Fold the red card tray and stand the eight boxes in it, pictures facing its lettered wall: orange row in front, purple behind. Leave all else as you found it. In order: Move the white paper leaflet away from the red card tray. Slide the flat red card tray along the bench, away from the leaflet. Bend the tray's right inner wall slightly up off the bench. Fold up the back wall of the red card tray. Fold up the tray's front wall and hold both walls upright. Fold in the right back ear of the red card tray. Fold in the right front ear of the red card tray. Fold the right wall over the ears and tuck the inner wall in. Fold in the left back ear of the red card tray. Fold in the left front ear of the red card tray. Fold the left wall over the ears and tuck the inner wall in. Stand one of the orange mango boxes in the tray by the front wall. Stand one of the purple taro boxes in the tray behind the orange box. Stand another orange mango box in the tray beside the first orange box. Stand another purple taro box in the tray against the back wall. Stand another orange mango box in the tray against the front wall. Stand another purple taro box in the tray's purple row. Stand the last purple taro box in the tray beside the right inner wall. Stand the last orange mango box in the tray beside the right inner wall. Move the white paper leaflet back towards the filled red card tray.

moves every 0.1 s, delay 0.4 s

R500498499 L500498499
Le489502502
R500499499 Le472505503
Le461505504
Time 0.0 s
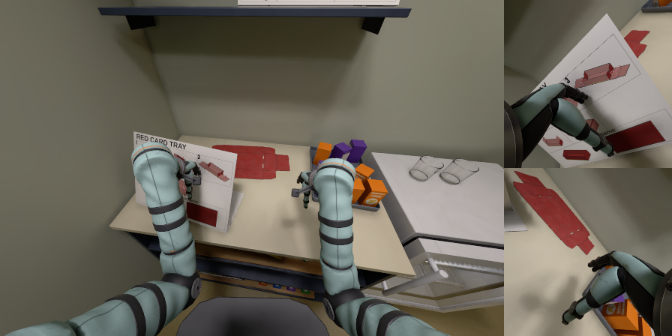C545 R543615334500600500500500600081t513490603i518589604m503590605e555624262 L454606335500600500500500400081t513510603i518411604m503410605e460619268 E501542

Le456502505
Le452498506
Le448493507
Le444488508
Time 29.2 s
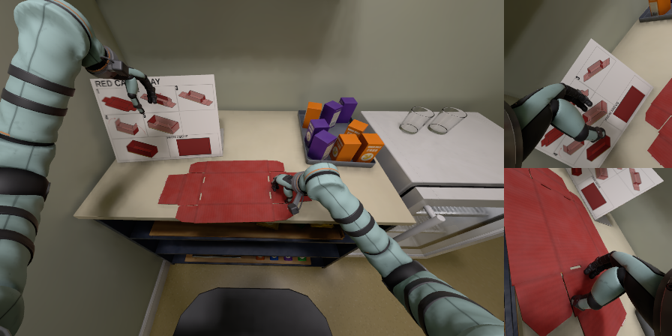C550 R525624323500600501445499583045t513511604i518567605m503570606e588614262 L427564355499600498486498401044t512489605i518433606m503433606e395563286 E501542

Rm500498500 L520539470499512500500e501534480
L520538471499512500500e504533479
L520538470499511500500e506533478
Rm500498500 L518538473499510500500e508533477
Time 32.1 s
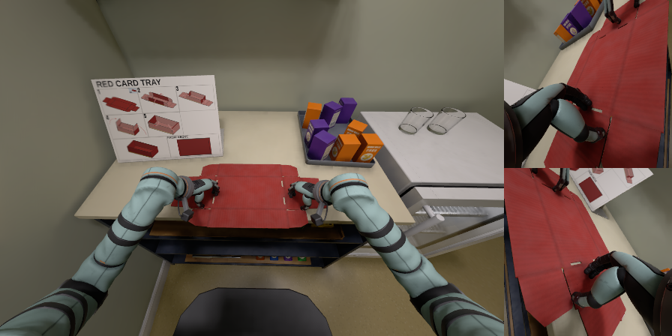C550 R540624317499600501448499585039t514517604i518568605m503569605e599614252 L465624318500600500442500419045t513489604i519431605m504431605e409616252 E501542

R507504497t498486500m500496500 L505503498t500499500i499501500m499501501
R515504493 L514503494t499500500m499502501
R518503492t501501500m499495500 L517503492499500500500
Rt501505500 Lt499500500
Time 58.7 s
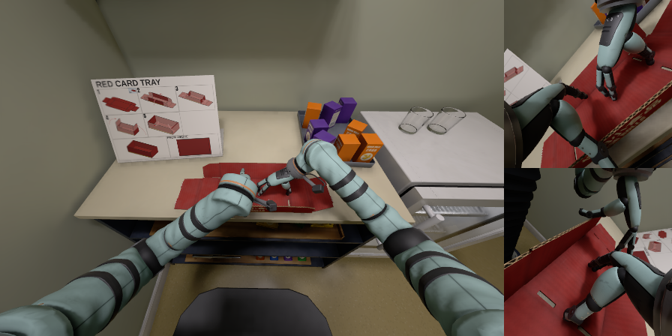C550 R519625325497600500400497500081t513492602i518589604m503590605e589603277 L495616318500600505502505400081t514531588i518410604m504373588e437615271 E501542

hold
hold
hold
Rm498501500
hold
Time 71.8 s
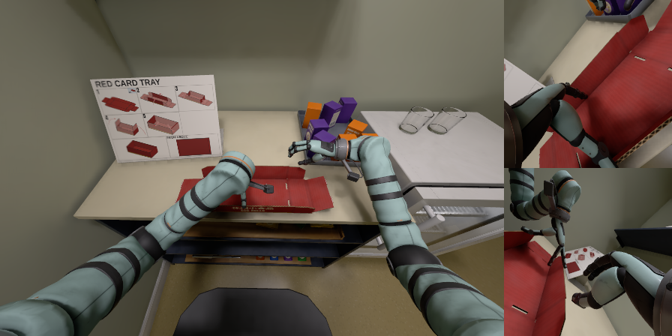C550 R537600344434573518429432517037t513515604i518564605m503564605e592609268 L495616322500600491500491400081t514532588i518410604m503364575e437610277 E501542

R501522489
R500511484
R495503474
R488498466
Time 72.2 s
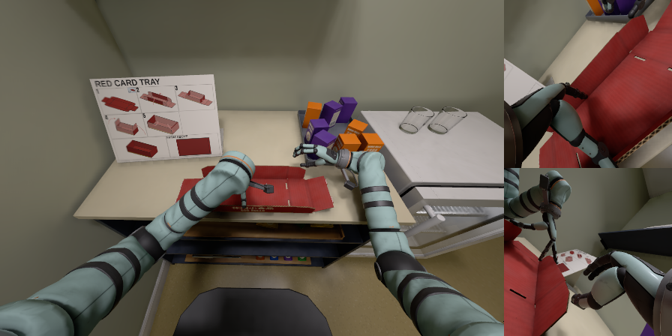C550 R541610346424561523442421518039t513514604i518565605m503565605e585615263 L495616322500600491499491400081t514532588i518410604m503364575e437610277 E501542

R477497468
R467497477
R462498490e477508494
R461499503t502500500e475504506
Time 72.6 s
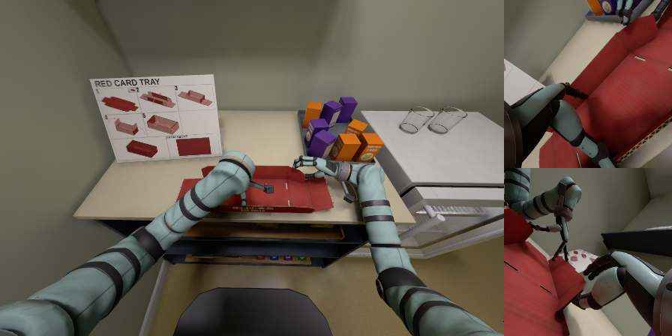C550 R540613336425562524441421519039t512514604i518565605m503565605e585620253 L495616322500600491499491400081t514532588i518410604m503364575e437610277 E501542

R466500515e486497516
R473500521e493493522
R484500518t501501500e494494518
R493498511
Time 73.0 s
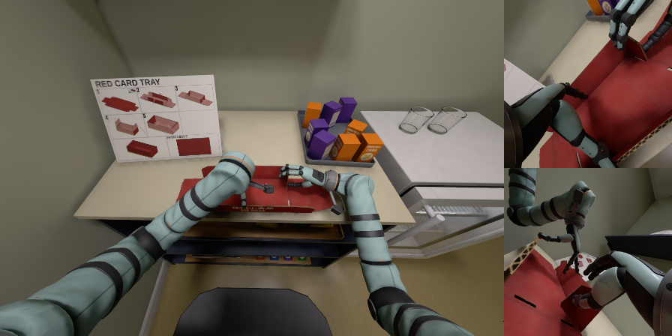C550 R526613331425562524441421519039t512513604i518565605m503565605e579623249 L495616322500600491499491400081t514532588i518410604m503364575e437610277 E501542

R498492505t500502500
R500484500
R503472495t499502500
R506464489
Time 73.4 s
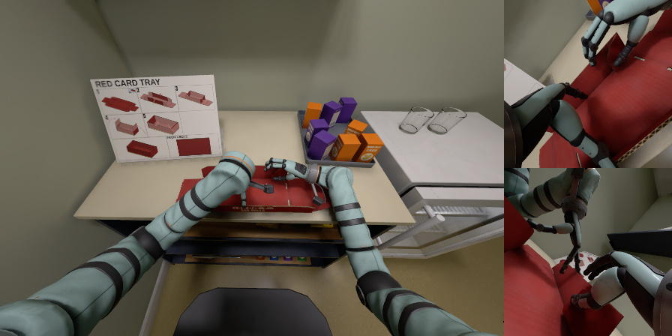C550 R517613338425562523441421519040t514512604i518565605m503565605e575622256 L495616322500600491500491400081t514532588i518410604m503364575e437610277 E501542

R514474477500498500500t498501500
R522490466500496501500t499500500
R526498462500496501500t500499500
R527500461500496500500t500499500
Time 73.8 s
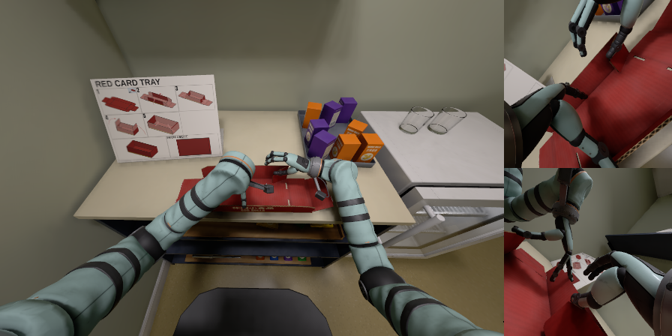C550 R518604337425562523441422519038t514514604i518565605m503565605e577620258 L495616322500600491500491400081t514532588i518410604m503364575e437610277 E501542

R526502461500497500500e518502466
R526503461e515502463
R526503461500498501500e516500462
R524507464e513498463
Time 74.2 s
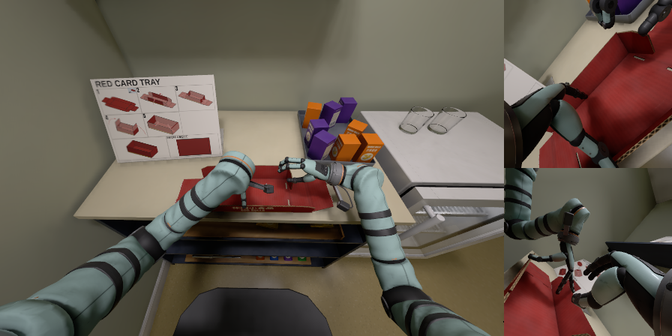C550 R529600321424562520440421516038t513514604i518565605m503565605e589621247 L495616322500600491500491400081t514532588i518410604m503364575e437610277 E501542

R515522480500499500500e501501473
R505534497e487507488
R501527508e486507502
R500513515e493503513
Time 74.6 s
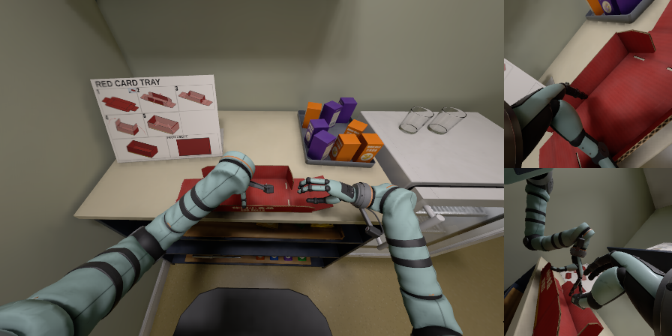C550 R539602307423561519440421514038t513514604i518565605m503565605e594621234 L495616322500600491500491400081t514532588i518410604m503363575e437610277 E501542

R496503524e496500525
R489498532500499499500e494498534
R477496530500495499500
R467497522500489500500
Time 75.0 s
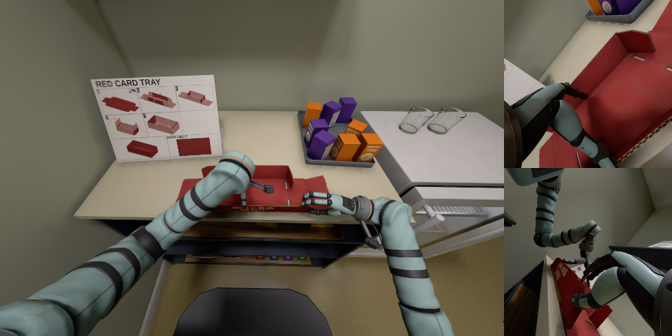C550 R542613307423561518441421514039t513514604i518565605m503565605e591623229 L495616322500600491500491400081t514532588i518410604m503363575e437610277 E501542

R462498509500485500500t499500500
R461499496500484499500
R466499484500484499500t499500500
R474499477500485500500
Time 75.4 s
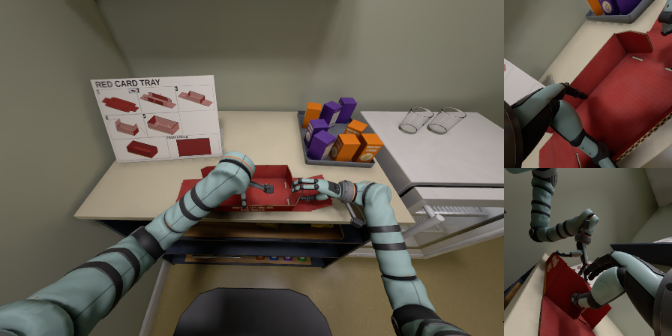C550 R535613319422562513439421510039t513514604i518565605m503565605e589623241 L495616322500600491500491400081t514532588i518410604m502363575e437610277 E501542

R485500480500490500500t500501500
R493499487
R497492494
R500484498
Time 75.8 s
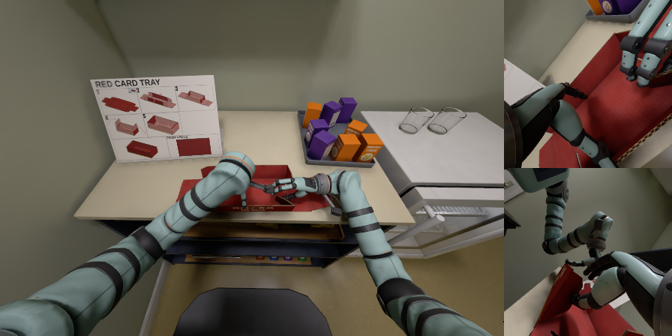C550 R518613313422562492438421494040t512513604i518565605m503565605e584620253 L495616322500600491500491400081t514532588i518410604m502363574e437610277 E501542

R502472503500502500500t502502500e503496509
R507464509500503500500t502502500e506492514
R521475516501504496500e516487515
R536491521501505492500t501500500e524483512
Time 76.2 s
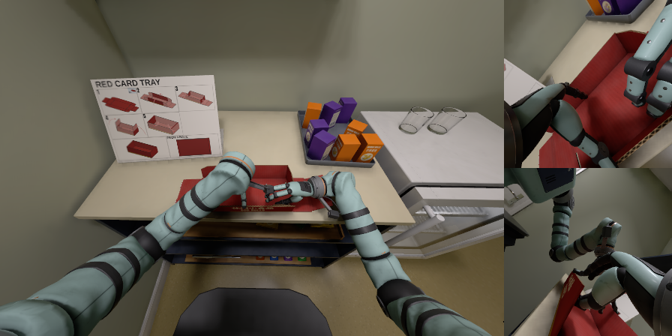C550 R517610310422562489438422492039t511513604i518565605m503565605e585620253 L495616322500600491500491400081t514532588i518410604m503363574e437610277 E501542

R543500521500506490500t500499500e527482509
R545503519500505488500e527481507
R546507514501504486500
R546510509501503486500
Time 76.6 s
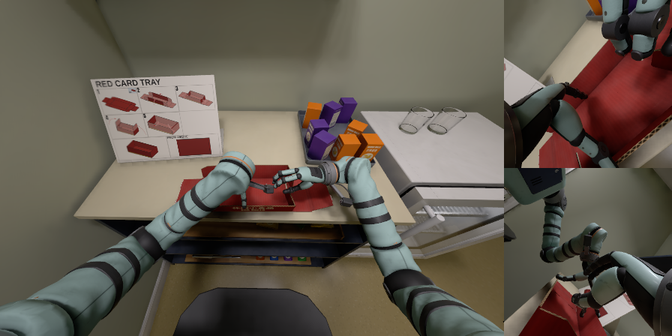C550 R524601316425566494435425494038t513514604i518565605m503565605e589617257 L495616322500600491500491400081t514532588i518410604m503363574e437610277 E501542

R545513504500501485500
R543516501500500485500
R534523499500500487500
R524527499500500490500
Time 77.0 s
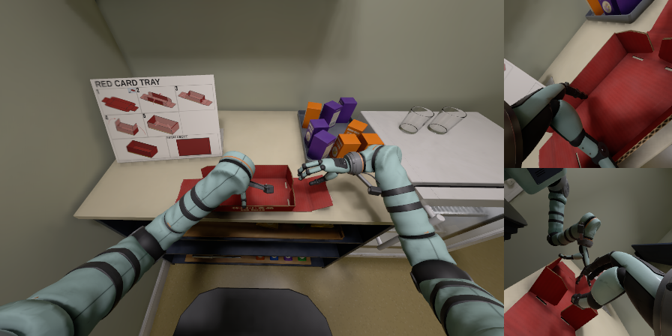C550 R544604323438578499422438499039t513514604i518565605m503565605e601608260 L495616322500600491500491400081t514532588i518410604m503363574e437610277 E501542

R512518499500500494500
R502505499500500497500
hold
R499498500
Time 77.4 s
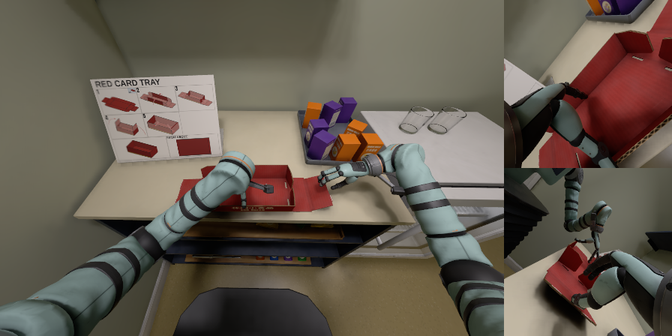C550 R562613324454589500411454499039t513514604i518565605m503565605e610602258 L495616322500600491500491400081t514532588i518410604m503363574e437610277 E501542

hold
Lt494497504m501509513
Lt490493507m502511515
Lm503511515
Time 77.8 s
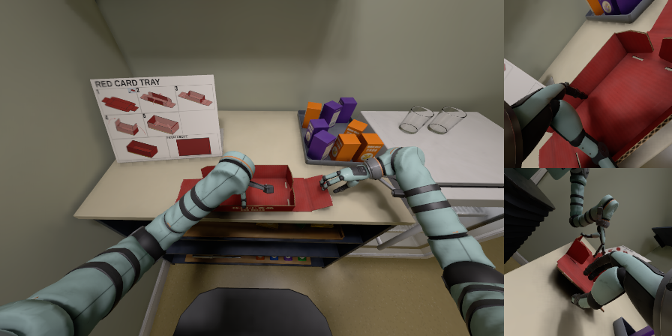C550 R564617325458591500409458499039t513514604i518565605m503565605e611601257 L495616322500600491500491400081t514532588i518410604m503363574e437610277 E501542

Lm504512514
hold
Lm503510510
Lm501510509
hold
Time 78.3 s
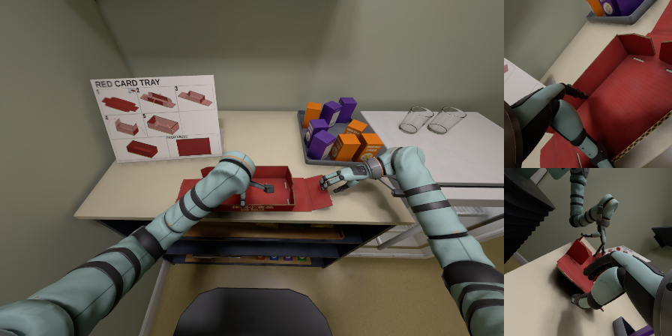C550 R564617325458591500409458499039t513514604i518565605m503565605e611601258 L495615322500600492500492400081t509530591i518410604m503368581e437610277 E501542

hold
hold
hold
hold
